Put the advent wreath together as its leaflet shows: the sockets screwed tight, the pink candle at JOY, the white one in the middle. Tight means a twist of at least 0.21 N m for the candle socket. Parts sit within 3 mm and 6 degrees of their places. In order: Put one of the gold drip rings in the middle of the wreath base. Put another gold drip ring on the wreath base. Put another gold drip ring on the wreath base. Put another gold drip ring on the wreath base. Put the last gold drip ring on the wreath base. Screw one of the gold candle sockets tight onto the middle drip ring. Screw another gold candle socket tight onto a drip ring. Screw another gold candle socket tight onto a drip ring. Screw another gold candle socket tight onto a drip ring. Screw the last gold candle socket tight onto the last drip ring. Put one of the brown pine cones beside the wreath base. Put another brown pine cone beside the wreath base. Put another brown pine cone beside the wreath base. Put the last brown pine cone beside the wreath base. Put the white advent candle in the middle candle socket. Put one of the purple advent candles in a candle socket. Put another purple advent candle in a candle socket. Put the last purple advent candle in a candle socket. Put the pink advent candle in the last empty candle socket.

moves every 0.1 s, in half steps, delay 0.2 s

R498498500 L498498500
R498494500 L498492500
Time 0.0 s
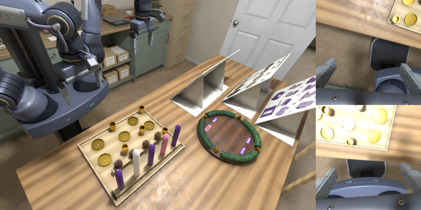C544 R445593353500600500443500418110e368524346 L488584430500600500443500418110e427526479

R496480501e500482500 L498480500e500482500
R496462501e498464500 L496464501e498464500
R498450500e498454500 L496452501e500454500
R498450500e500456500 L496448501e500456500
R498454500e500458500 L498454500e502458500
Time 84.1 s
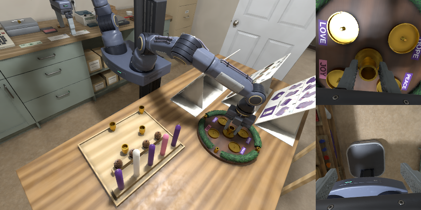C544 R395579454500600500429500570110e401510532 L599649366499600501585501447036e531564393

L499498504500436500500e494512493
hold
hold
hold
L500498502498500500488
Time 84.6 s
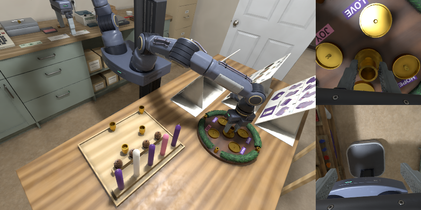C544 R395579454500600500429500570110e401510532 L599649366500600501599500512036e529566391

hold
hold
hold
hold
hold
L500498502500508500495
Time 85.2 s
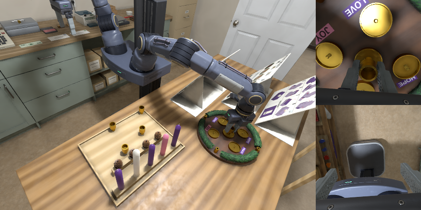C544 R395579454500600500429500570110e401510532 L599649366500600500599500512028e529566391

L500498502500544500500
L500498502500584500500
L500498502500604500500
L500498502500606500500e506492507
L500498502500606500500
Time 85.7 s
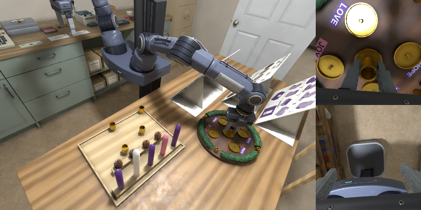C544 R395579454500600500429500570110e401510532 L599649366500600500596500471028e530565392

L500498502500608500500
L500498502500608500500
L499498502500608500500
L499498502498606500500
L499498504500608500500e508490508
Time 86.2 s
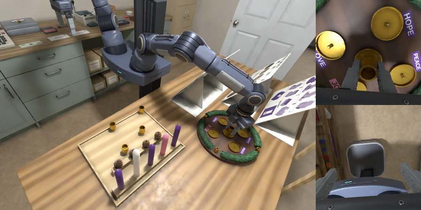C544 R395579454500600500429500570110e401510532 L600649366500600501529501404028e532562395

L499498504500606500500
L499498504500608502500
L499498504500608502500
L499498504500606500500
L499498504500606500500
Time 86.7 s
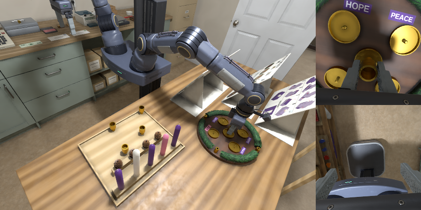C544 R395579454500600500429500570110e401510532 L600649365500600500435500424028e535558397

L499498504500608500500e512496507
L499498504500606500500
L501498504500610500500
L501498504500610500500
L501498504500608500500
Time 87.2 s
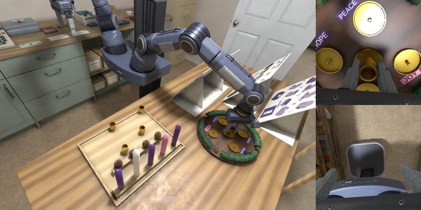C544 R395579454500600500429500570110e401510532 L599649365500600500400500501028e538556401

L501498504500606500500
L501498504500606500500
L501498504500608500500
L501498504500608500500
L501498504500608500500e511498510
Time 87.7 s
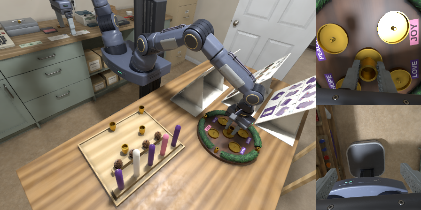C544 R395579454500600500429500570110e401510532 L599649366500600500455500589028e542554405

L501498504500600500500
L503498503500566500500
hold
hold
hold
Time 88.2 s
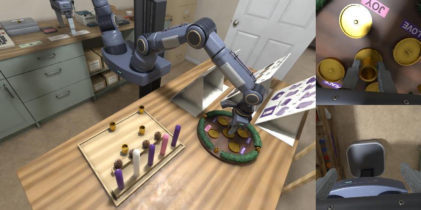C544 R395579454500600500429500570110e401510532 L599649366500600500532500595028e545553408

L503498503500500500510
L503498503500498500508
hold
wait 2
L498498500500500500500
L496498501500476500500
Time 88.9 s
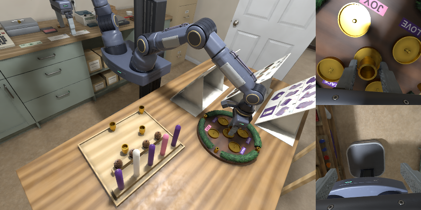C544 R395579454500600500429500570110e401510532 L600649366500600500531500595036e545553408

L499498502500434500500
L499498502500404500500
L499498502500392500500
L499498502500394500500
L500498502500394500500
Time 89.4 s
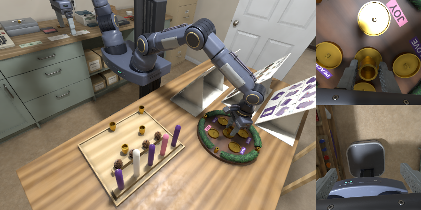C544 R395579454500600500429500570110e401510532 L600649366500600500481500598036e544553406

L500498502500394500500
L500498502500392500500e483512481
L499498502500392500500
L499498502500392500500
L500498502500392500500
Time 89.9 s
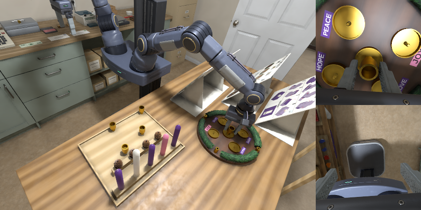C544 R395579454500600500429500570110e401510532 L600649366500600500408500538036e540555403

L500498502500392500500
L499498502500392500500
L499498504500394500500
L501498504500390500500
L500498502500392500500
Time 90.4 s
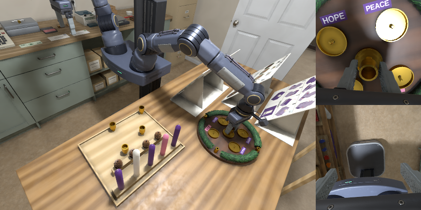C544 R395579454500600500429500570110e401510532 L599649366500600500417500444036e537557399

L500498502500392500500e488518484
L499500502500392500500
L499500502500392500500
L499498502498394500500
L500498502498390500500
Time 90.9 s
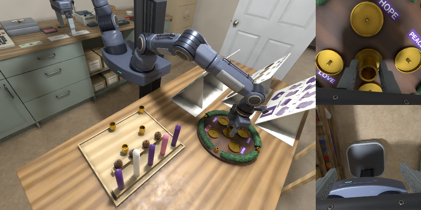C544 R395579454500600500429500570110e401510532 L600649366500600501502501400036e533560396

L500498502500392500500
L500498502500392500500e489520486
L499498502500394500500
L499498504500396500500
L501498504500392500500
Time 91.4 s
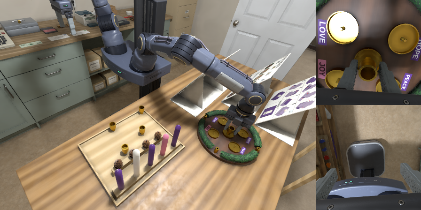C544 R395579454500600500429500570110e401510532 L599649366500600500585500447036e531564393

L500498502500416500500
L500498502500458500500
hold
hold
L500498502500500498487
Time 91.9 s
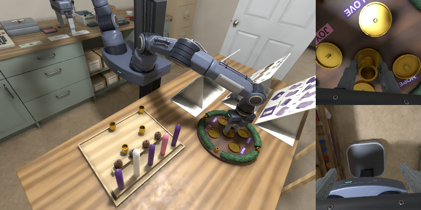C544 R395579454500600500429500570110e401510532 L599649366499600500599500512036e530566391

hold
L499498502500500500500
hold
hold
hold
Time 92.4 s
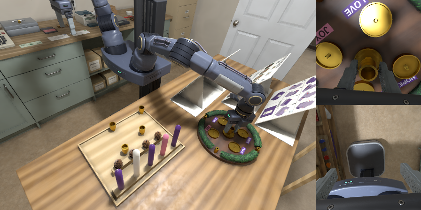C544 R395579454500600500429500570110e401510532 L599649366500600501599500512036e529566391

hold
hold
L501498504500508500500
L501498504500544500500
L501498504500584500500
L501498504500604500500e508492506
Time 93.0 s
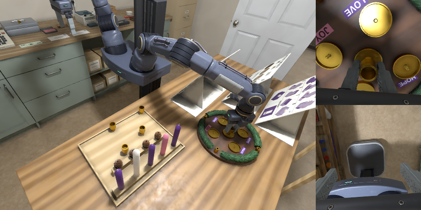C544 R395579454500600500429500570110e401510532 L599649366500600501599500510028e529566391

L501498504500608500500
L501498504500608500500
L501498504500606500500
L501498504500606500500
L501498504500608500500e510492508
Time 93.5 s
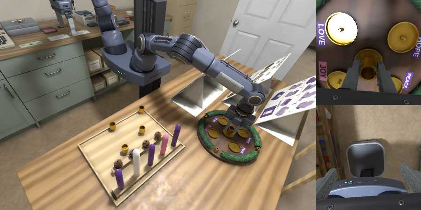C544 R395579454500600500429500570110e401510532 L599649366500600500570500429028e531563393

L499496504500608502500
L499496504500610502500
L499496504500610500500
L501496504500606500500
L501496504500606500500
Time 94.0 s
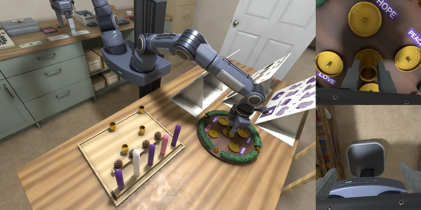C544 R395579454500600500429500570110e401510532 L599649366500600500479500402028e534560396

L501496504500608500500e510494508
L501496504500608500500
L501496504500606500500
L501496504500608500500
L501496504500608500500
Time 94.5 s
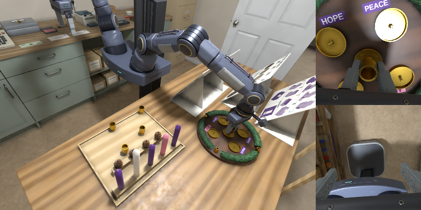C544 R395579454500600500429500570110e401510532 L599649366500600500407500463028e537557399

L501496504500606500500
L501496506500610500500
L501496506500610500500
L501496506500606500500e511498510
L501496504500608500500
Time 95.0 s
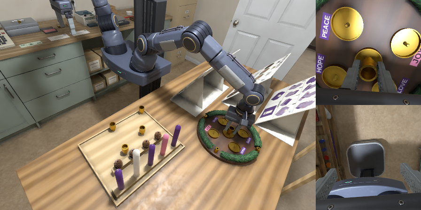C544 R395579454500600500429500570110e401510532 L599649366500600500419500558028e541554403

L501496504500608500500
L501496504500608500500
L501496504500600500500
L501496504500564500500
hold
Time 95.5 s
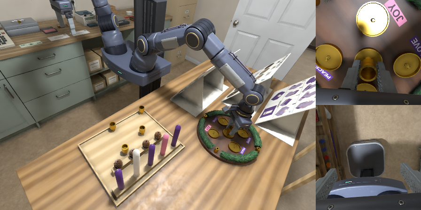C544 R395579454500600500429500570110e401510532 L599649366500600500494500600028e544553407

L501496504500504500500
hold
hold
L501496504500498500510
L501496504500498500508
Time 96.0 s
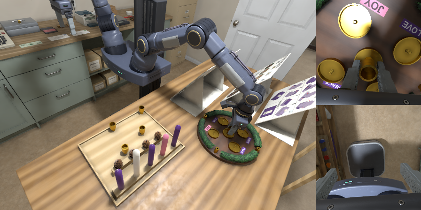C544 R395579454500600500429500570110e401510532 L599649366500600500532500595028e545553408

hold
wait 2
L499498502500500500500
L499498502500494500500
L499498502500456500500
L499498502500416500500
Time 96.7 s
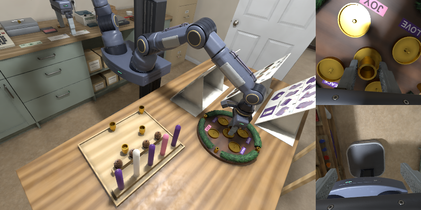C544 R395579454500600500429500570110e401510532 L600649366500600500531500595036e545553408

L498500500500396500500
L500498500500392500500
L500498502500394500500
L499498502500394500500e483508481
L499498504500392500500
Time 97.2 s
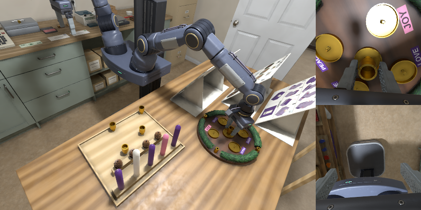C544 R395579454500600500429500570110e401510532 L600649366500600501462499592036e543554405

L499498502500392500500
L499500502500392500500
L500498502500392500500
L500498502500392500500
L500498502500394500500
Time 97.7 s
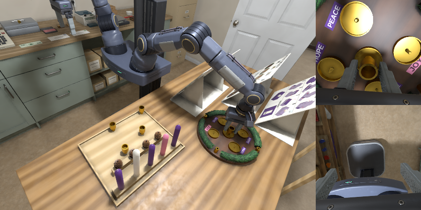C544 R395579454500600500429500570110e401510532 L599649366500600501402500520036e539555401

L499498502500392500500e484514483
L499498502500394500500
L499498502500392500500
L501498504500390500500
L501498504500394500500
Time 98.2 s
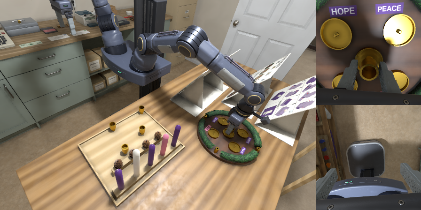C544 R395579454500600500429500570110e401510532 L599649366500600500430500429036e535558398

L500498502500394500500
L500498502500394500500
L499498502500392500500e487516487
L499498502500392500500
L500498502500392498500
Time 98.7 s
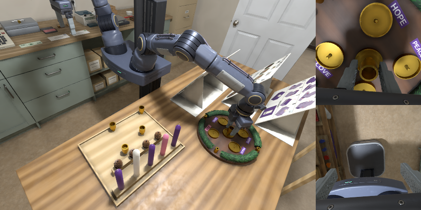C544 R395579454500600500429500570110e401510532 L600649366500600501521501402036e533561395

L501498504500394500500
L499498502500394500500
L500498502500392500500
L500500502500398500500e492518492
L501500504500436500500
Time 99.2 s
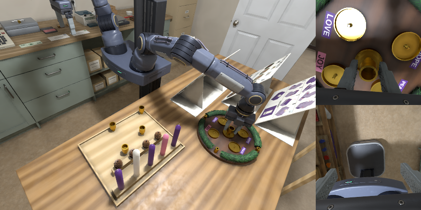C544 R395579454500600500429500570110e401510532 L600649366500600501593501464036e531564392

L499498502500478498500
hold
hold
L500498502500500500487
hold
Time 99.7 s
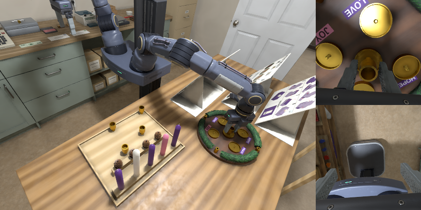C544 R395579454500600500429500570110e401510532 L599649366500600501599500512036e529566391

hold
hold
hold
hold
L501498504500508500500
L501498504500544500500
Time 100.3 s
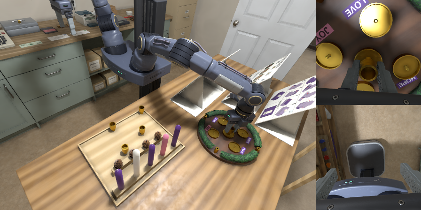C544 R395579454500600500429500570110e401510532 L599649366500600501599500512028e529567391

L501498504500584500500
L501498504500602500500
L501498504500608500500e508492506
L501498504500608500500
L499498504500608502500
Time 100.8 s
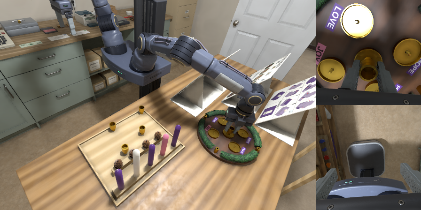C544 R395579454500600500429500570110e401510532 L599649366500600501593500462028e530564392

L499498504500608502500
L499498504500608502500
L499498504500608502500
L499498504500608502500e510494508
L499498504500606502500
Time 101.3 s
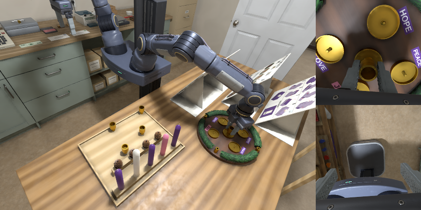C544 R395579454500600500429500570110e401510532 L600649366500600500519500402028e533561395

L499498504500608500500
L499498506500608500500
L499498506500606500500
L499498506500608500500
L499498506500610500500
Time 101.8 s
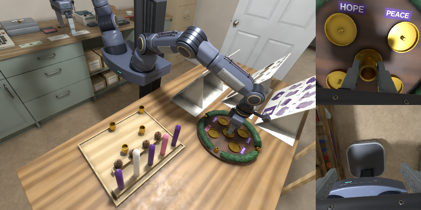C544 R395579454500600500429500570110e401510532 L600649365500600500429500430028e536558398

L499498506500606500500e510496508
L499498506500608500500
L501498506502606500500
L501498506500608500500
L501498506500608500500
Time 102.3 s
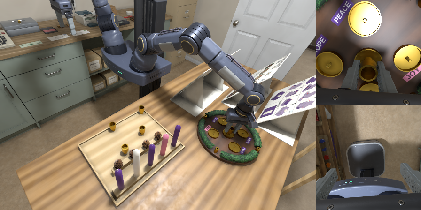C544 R395579454500600500429500570110e401510532 L599649365500600500402500521028e539556401

L501498506500608500500
L501498506500608500500
L501498506500610500500
L501498506500606500500
L503498505500602500500
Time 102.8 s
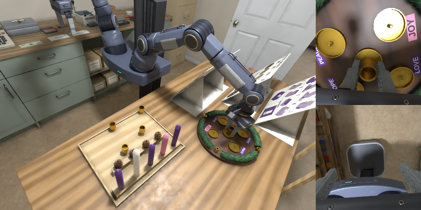C544 R395579454500600500429500570110e401510532 L599649366500600500465500594028e543554405

L503498503500562500500
L503498503500524500500
hold
hold
L503498503500498500510
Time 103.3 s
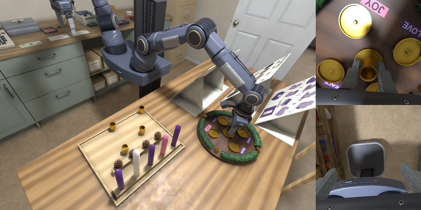C544 R395579454500600500429500570110e401510532 L599649366500600501531500595028e545553408

L503498503500498500508
hold
hold
hold
hold
L499498502500492500500
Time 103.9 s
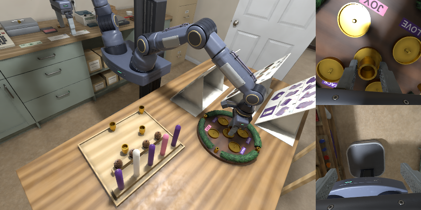C544 R395579454500600500429500570110e401510532 L600649366500600501531500595036e545553408

L499498502500456500500
L499498502500416500500e482504486
L499498502500396500500
L498498500500392500500
L500498502500392498500
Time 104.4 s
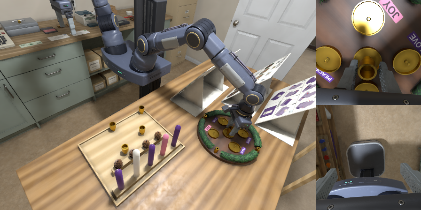C544 R395579454500600500429500570110e401510532 L600649366500600501491499600036e544553407

L501498504500394500500
L499498502500394500500
L500498502500394500500
L499498502500392500500
L500498502500394500500e484512483
